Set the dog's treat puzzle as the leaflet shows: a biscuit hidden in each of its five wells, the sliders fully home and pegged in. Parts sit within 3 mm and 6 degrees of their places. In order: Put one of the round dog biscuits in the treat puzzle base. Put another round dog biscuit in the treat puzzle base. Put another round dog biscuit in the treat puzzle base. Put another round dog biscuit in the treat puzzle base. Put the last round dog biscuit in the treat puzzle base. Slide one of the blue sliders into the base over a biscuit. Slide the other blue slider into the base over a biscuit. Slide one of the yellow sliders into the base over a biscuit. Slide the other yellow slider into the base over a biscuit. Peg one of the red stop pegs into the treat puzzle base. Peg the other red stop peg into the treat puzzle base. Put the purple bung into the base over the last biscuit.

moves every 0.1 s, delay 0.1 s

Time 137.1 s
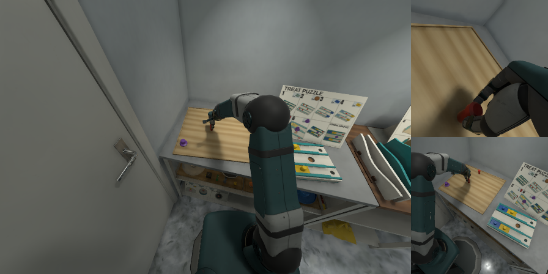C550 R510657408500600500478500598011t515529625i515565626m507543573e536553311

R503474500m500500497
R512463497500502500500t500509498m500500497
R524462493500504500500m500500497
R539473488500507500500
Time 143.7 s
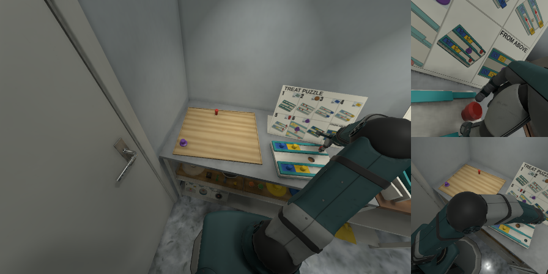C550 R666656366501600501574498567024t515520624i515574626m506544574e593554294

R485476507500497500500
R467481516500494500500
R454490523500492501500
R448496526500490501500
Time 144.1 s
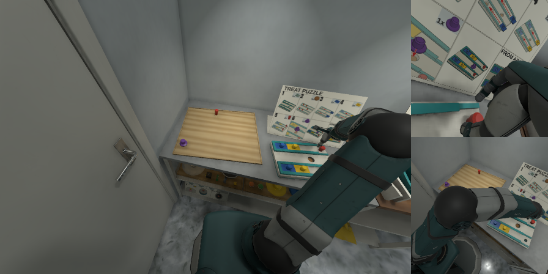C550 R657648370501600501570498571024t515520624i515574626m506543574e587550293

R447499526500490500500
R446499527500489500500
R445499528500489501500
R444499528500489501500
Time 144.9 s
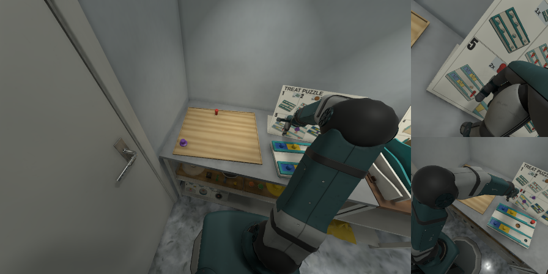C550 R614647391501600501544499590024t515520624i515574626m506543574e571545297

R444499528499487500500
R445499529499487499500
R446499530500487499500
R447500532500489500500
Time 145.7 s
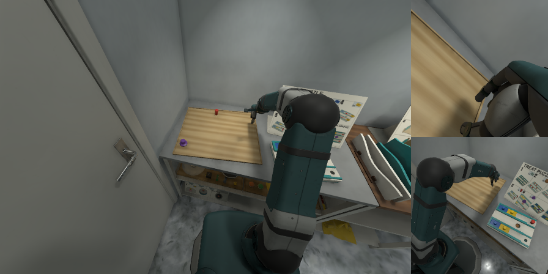C550 R571647414501600500514500599024t515520624i515574626m506543574e559550309

R448501532500493502500
R448501532500493502500
R448501532501492501500
R449501532501492500500
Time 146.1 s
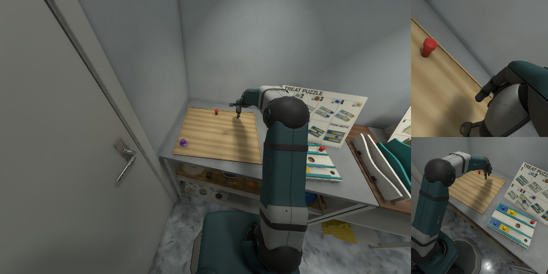C550 R550647427499600499504501600024t515520624i515574626m506543574e552557317

R450501533501492500500
R452501533501492500500
R458500529501493500500
R467500522501495500500
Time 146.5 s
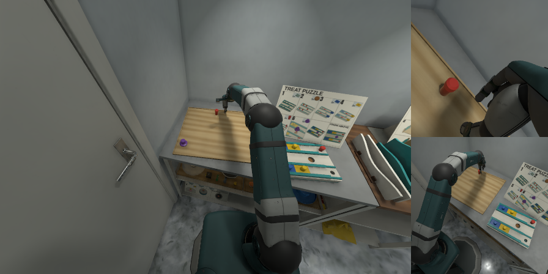C550 R530648441500600500492500600024t515520624i515574626m506543574e544569326

R478500515501496500500
R489500507
hold
hold
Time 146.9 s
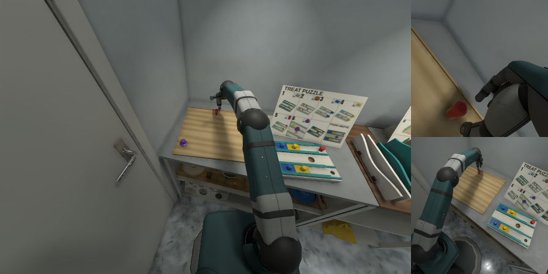C550 R523648446500600500488500599024t515520624i515574626m506543574e540578331

R500500500500500500500
hold
hold
R496509503
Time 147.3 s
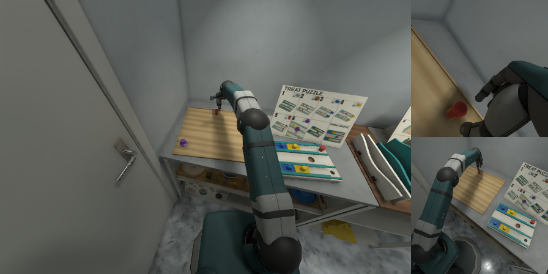C550 R523648446500600500488500599024t515520624i515574626m506543574e540578331

R492519507500499500500
R493524507
R497521504
R499512500
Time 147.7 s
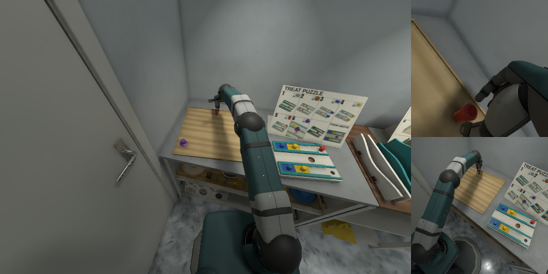C550 R520656448500600500487500599024t515520624i515574626m506543574e539585334

hold
R500500500
hold
Rt501504501i500493500
hold
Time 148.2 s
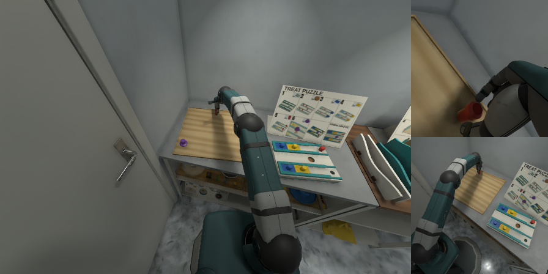C550 R520657448500600500487500599024t515520624i515574626m506543574e539585334

Rt500504500i500493499
Rt500505500i500493500
Rt500505500i500494500
Ri500495500
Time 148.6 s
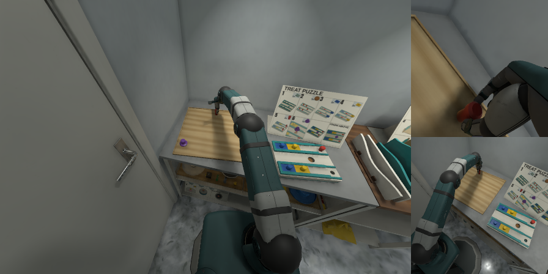C550 R520657448500600500487500599014t515525624i515565626m506543574e539585334

Rt500501500
Rt500505499i501494498m500500499
R500498500t500507498i501492498m500500497
R500487500
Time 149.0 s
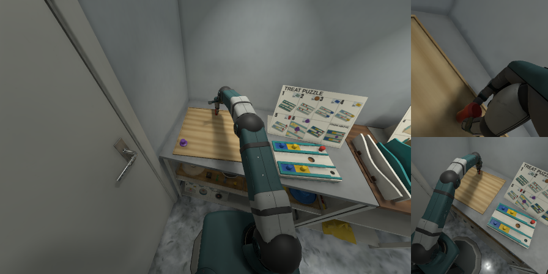C550 R520657448500600500487500599012t515526625i515563626m506543574e539585334

R502474498t501508498i501492498m500500497
R509463492500501500500m500500497
R519461484500503500500m500500497
R531472474500505500500
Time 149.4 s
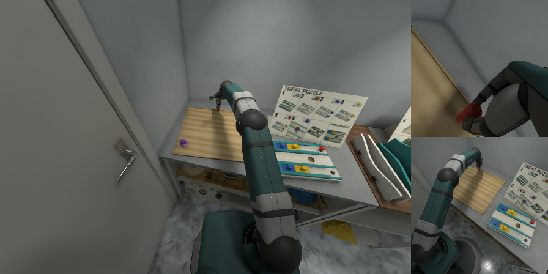C550 R523646446500600500488500599012t515527624i515563626m506544570e540580332

R540486467500506500500m500500497
R544496464499506500500
R544499463499507500500
R544500463499507500500m500501497
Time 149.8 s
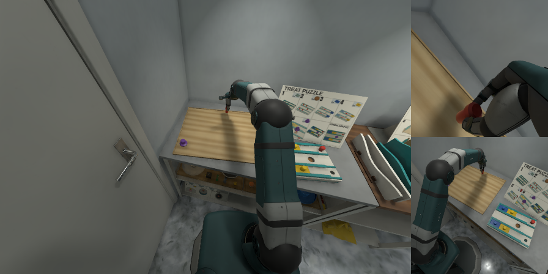C550 R538640433500600501496499600012t515527624i515563626m506544567e546562321

R545500463499507500500
R546500463499508500500
R546500463499508500500
R546500463499508500500
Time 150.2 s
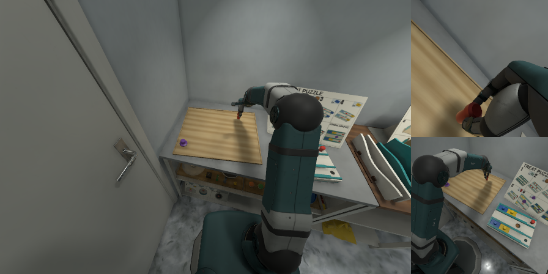C550 R556641418499600501508500600012t515527624i515563626m506545564e552551310

R546500464499508500500
R547500464499509500500
R547500463500510500500
R547499462500510500500
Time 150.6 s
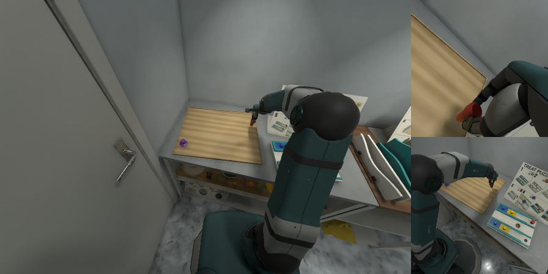C550 R575641403500600500520500598012t515527624i515563626m506545564e557544300

R546499463499510500500
R546500463499510500500
R547500463499511500500
R547500462500511500500
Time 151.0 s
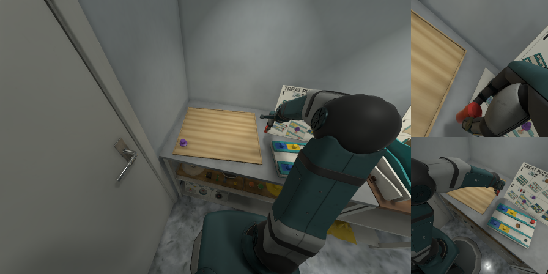C550 R593641388500600500534500594012t515527624i515563626m506545564e561539291

R547500462500511499500
R547500462499512499500
R547500462499512500500
R548500462499512500500
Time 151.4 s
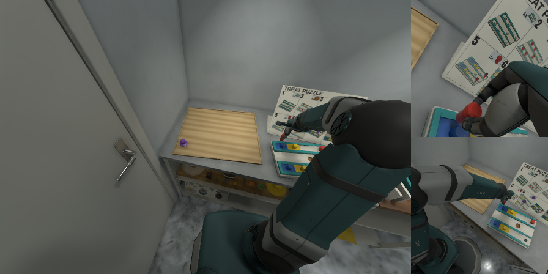C550 R611640373500600500550500587012t515527624i515563626m506545564e565537284

R548500462500512500500
R547500462500513500500
R547500461500513500500
R547500461499512499500
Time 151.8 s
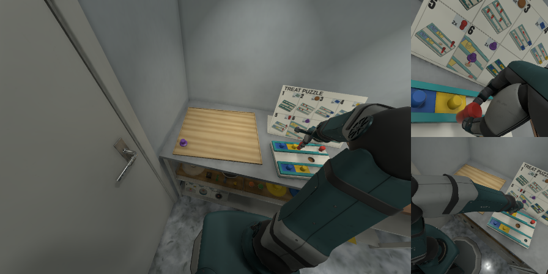C550 R629641358499600500565500576012t515527624i515563626m506545564e568536279

R548499461499512499500
R548499461500512500500
R547501461500513500500
R545505462500512500500
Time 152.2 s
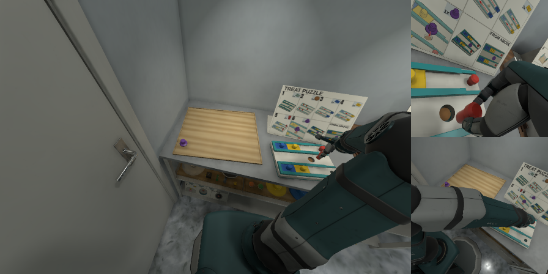C550 R648640343499600500577500564012t515527624i515563626m506545564e573536276

R541509465500510499500
R530515475500507499500
R518519485
R509514493499502500500
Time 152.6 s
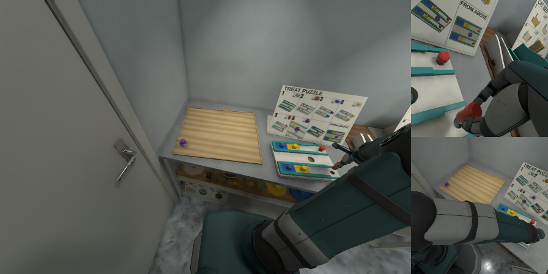C550 R662645332500600500585500553012t515527624i515563626m506545564e579539275

hold
R501501498
R500500499500500499500
hold
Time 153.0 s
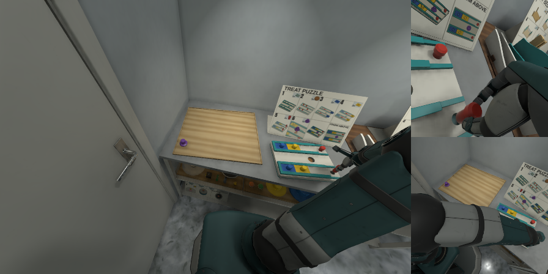C550 R663648331500600500585500553012t515527624i515563626m506545564e582540276

hold
R502504501
R503508502499499500500
R502509501
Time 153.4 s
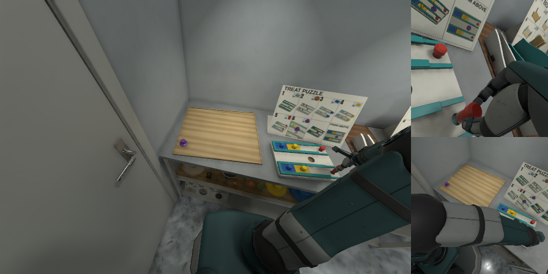C550 R664649331500600500585500553012t515527624i515563626m506545564e583540276

R500507500
R499505500
R500504500
R500504500
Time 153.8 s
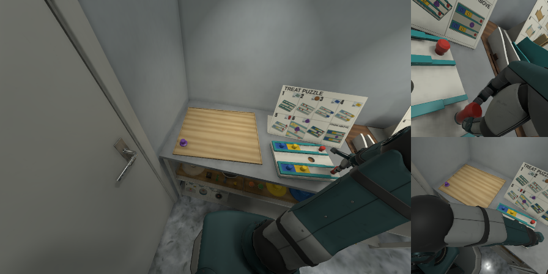C550 R664651331500600499584500554012t515527624i515563626m506545564e584541277

R500504500
R500504500
R500505500
R500506500
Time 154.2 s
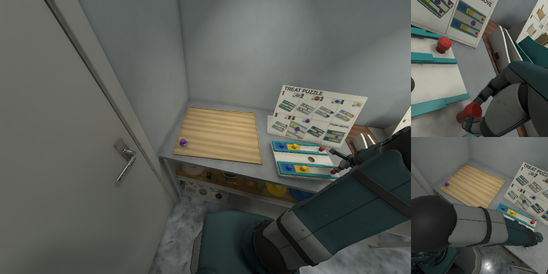C550 R664653331500600499584500554012t515527624i515563626m506545564e585542278

R500507500
R500506500
R500505500
hold
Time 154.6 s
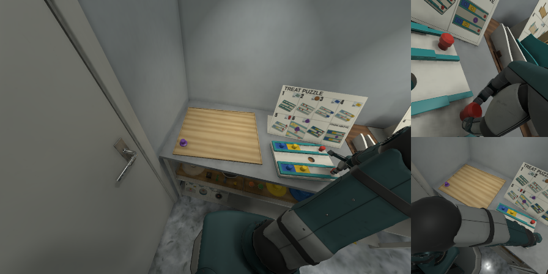C550 R664656331500600499584500554012t515527624i515563626m506545564e587543279

hold
hold
Rt501504499i501496499
Rt500499500i500499500
Rt500498500i500502500
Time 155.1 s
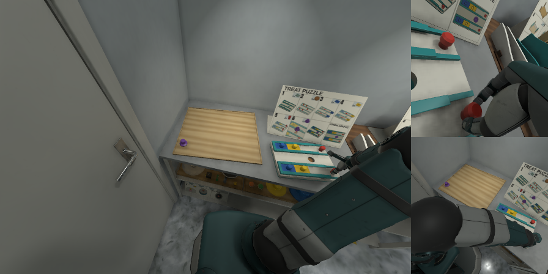C550 R664656331500600499584500554013t515526624i516563626m506545564e587543279

Rt500496500i500504500
Rt500492500i500511500m500500502
Rt500493500m500499505
Rt500498500i499507500m500500505
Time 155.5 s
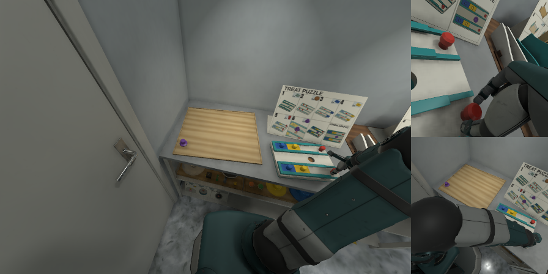C550 R664656331500600499584500554022t515521624i516570626m506545565e587543279

Ri500502499m500500506
Rm500500505
Ri500499500m500499505
hold
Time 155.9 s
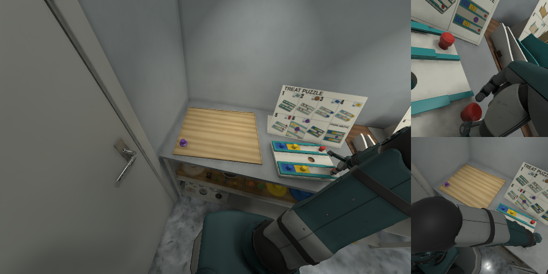C550 R664656331500600499584500554024t515520624i515574625m506544573e587543279

hold
R499493500
R499480500
R487476503500498500500
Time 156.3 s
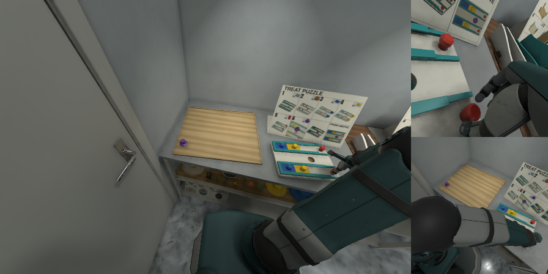C550 R664654331500600499584500554023t515520624i515573626m506543574e586543278

R468482508500495500500
R452491512500492500500
R445497514500491500500
R443500515500490501500
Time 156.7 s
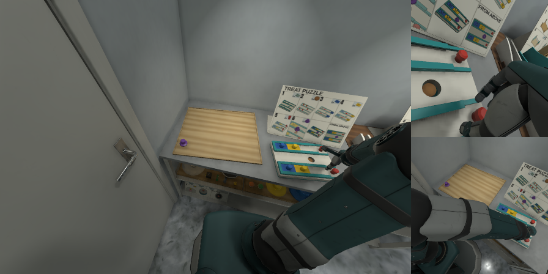C550 R647648335501600500579500562023t515520624i515573626m506543574e574536274

R442500515500489501500
R441500515500488501500
R441500516500487501500
R441500517500487501500
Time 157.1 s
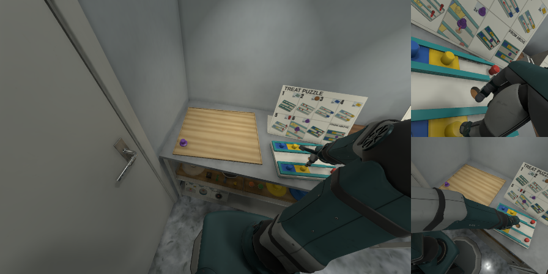C550 R627648339501600499569500572023t515520624i515573626m506543574e566534271

R441500517500486501500
R440500516500485501500
R439501516500485501500
R439501517500484501500
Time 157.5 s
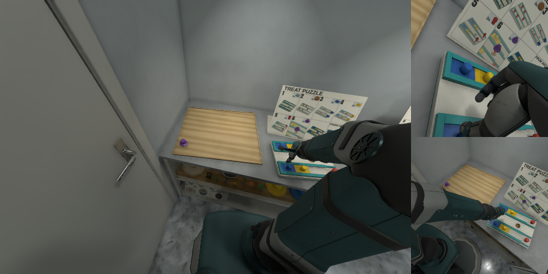C550 R604648344501600499554500584023t515520624i515573626m506543574e558532267

R439500517500484501500
R439500517500484501500
R438500516500483501500
R438500516501483501500
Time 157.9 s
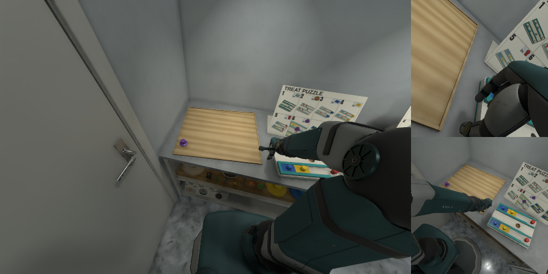C550 R578648351501600499530501595023t515520624i515573626m506543574e552531265

R438500516501483501500
R438500515500483501500
R437500515500483501500
R437500515500484501500
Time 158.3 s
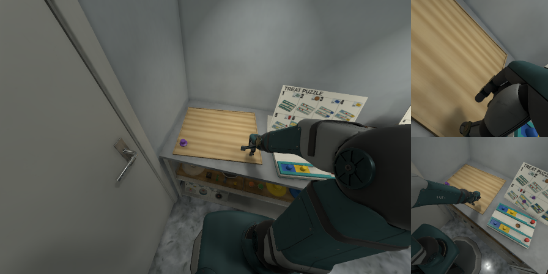C550 R557648355501600499510501600023t515520624i515573626m506543574e551531265

R437500515500484501500
R437500515500484501500
R437500515501485501500
R438500514501486501500
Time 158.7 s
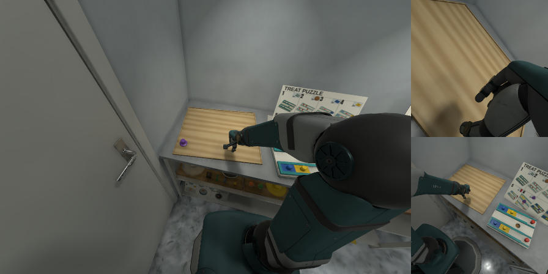C550 R533648361501600499487501599023t515520624i515573626m506543574e548532271

R438500514500486501500
R437500514500487501500
R437500514500488501500
R438501513500488501500
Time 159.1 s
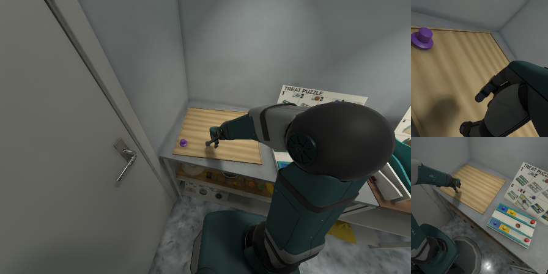C550 R507648367501600499467501594023t515520624i515573626m506543574e541535280

R439500513501489501500
R440500512501490501500
R441500512500490501500
R448501511500492501500
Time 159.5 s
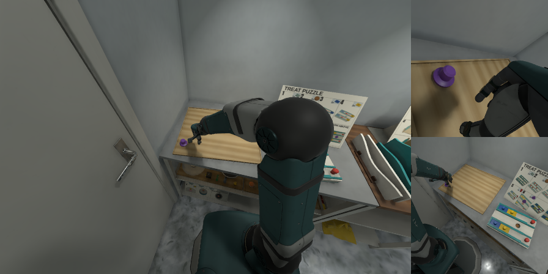C550 R486648372500600500454500589023t515520624i515573626m506543574e534538286

R458501509500494501500
R473500505500496501500
R487500501
hold
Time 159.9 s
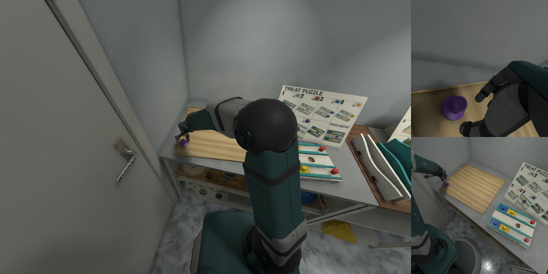C550 R472648375500600500448501585023t515520624i515573626m506543574e527542292

R499500499
hold
hold
R495505504t500498500i500502500
R490512508500499500500
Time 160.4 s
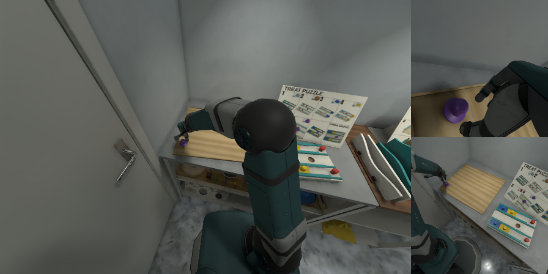C550 R471648375500600500448500585023t515520624i515573626m506543574e527542292

R489520509
R492524506
R496522503
R498517501
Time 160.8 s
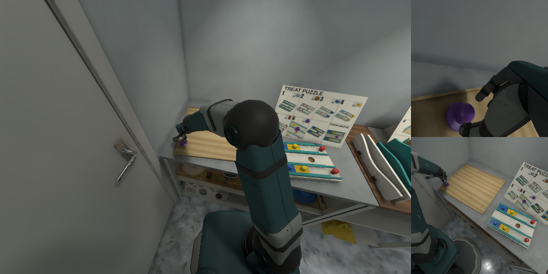C550 R468655378500600499447501585026t515518624i515575626m506543574e523547297

R500509500
hold
hold
hold
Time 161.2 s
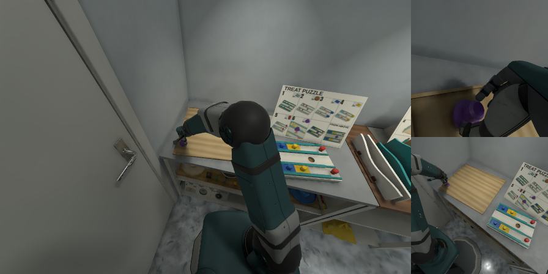C550 R467660378500600500447500585026t515518624i515575626m506543574e521549300

Rt500506500i500493500
hold
hold
Rt500505500i500493500
Rt500504500i500493500
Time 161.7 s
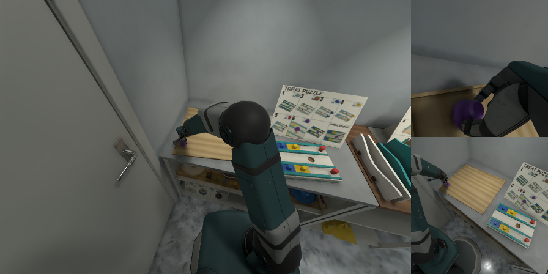C550 R467659378500600500447500585018t515524624i515569626m506543574e521549300

Rt500504500i500493500
Rt500501500i500496499
Rt500506499i501493498m500500498
Rt500507498i501493497m500500497
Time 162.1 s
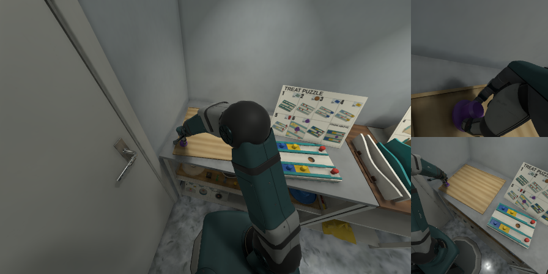C550 R467659378500600500447500585014t515525625i515565626m506543574e521549300

Rt501510498i501492498
R500493500m500500497
R500481500t501508498m500500497
R506469499m500500497
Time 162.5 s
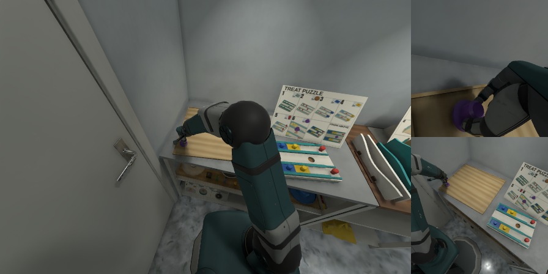C550 R467659378500600499447500585013t515526625i515564626m506544571e521548299

R517461497500502500500
R531466494500505500500m500500497
R545479492500507500500
R553491492500508500500
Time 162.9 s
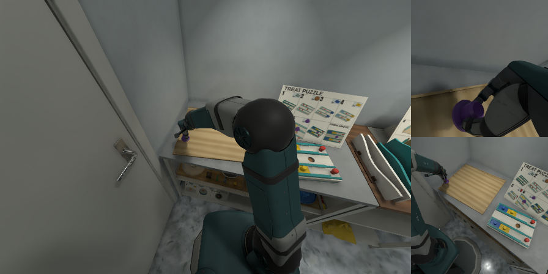C550 R476644376500600500451500587013t515526624i515564626m507544568e530540289

R556497492500510500500m500501498
R557500491499510500500
R558501491499511499500
R558501491499511499500
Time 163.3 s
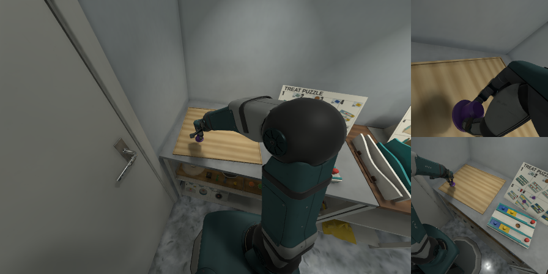C550 R495643373499600500462499592013t515526624i515564626m507545565e537536284

R558500491500512499500
R559500492500512499500
R560500492500513499500
R559501492500513499500
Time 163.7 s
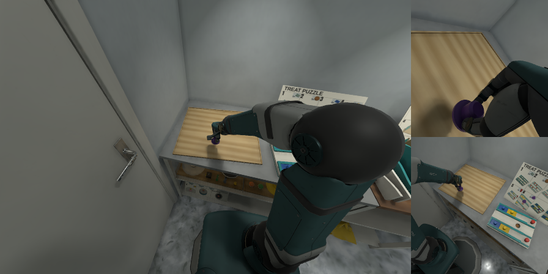C550 R518643370499600500477500597013t515526624i515564626m507545565e544533277

R559501491500514499500
R560500491500514499500
R561500491499515499500
R560500491499515499500
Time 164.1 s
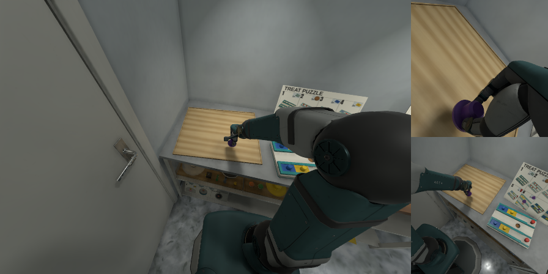C550 R540643366499600501496499600013t515526624i515564626m507545565e548532271

R560501491500515499500
R561500490500515499500
R561500490500515499500
R561500490500515499500
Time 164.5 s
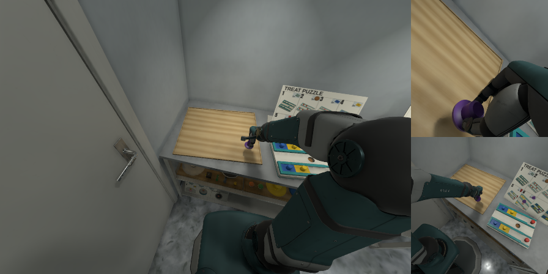C550 R563643363499600500517500598013t515526624i515564626m507545565e551532269

R561501490500515499500
R561501489499515499500
R560500489499514499500
R560500489500514499500
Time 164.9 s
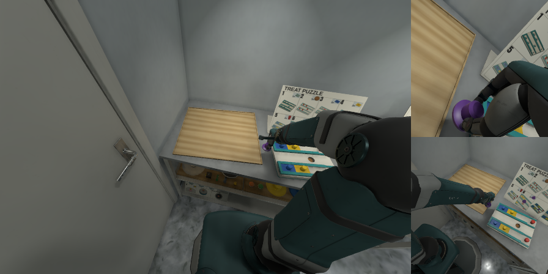C550 R586643359499600500538500593013t515526624i515564626m507545565e555532270

R561500489500514499500
R561500489500513499500
R560501489500513499500
R560501488500512499500
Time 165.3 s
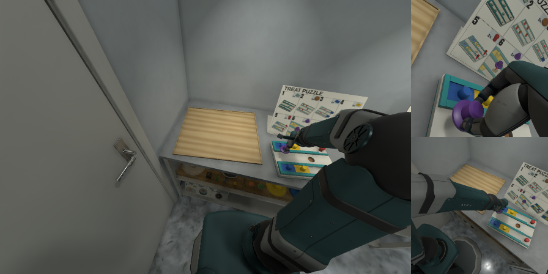C550 R609643356499600500554500584013t515526624i515564626m507545565e560533273

R560500488500512499500
R558502489500511499500
R555507489500510499500
R545514491500508500500
